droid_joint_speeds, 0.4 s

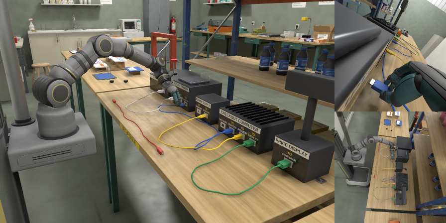R joints -27 52 -13 66 143 -74 -44, 595 37 43, 27 -14 -95, -16 -98 10, 11, tips 13 27 104, 18 52 105, 4 48 105. Torso joints 512. Base. Camera 21 -996 444, 42 84 -35, 89 -45 0

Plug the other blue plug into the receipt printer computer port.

[0.03, 0.08, 0.01, -0.15, 0.01, -0.05, -0.04, 1.00, 0.000, 0.000, 0.000, 0.000, 0.000, 0.000, 0.000, 0.000, 0.000, 0.000, 0.000, 0.000, 0.000]
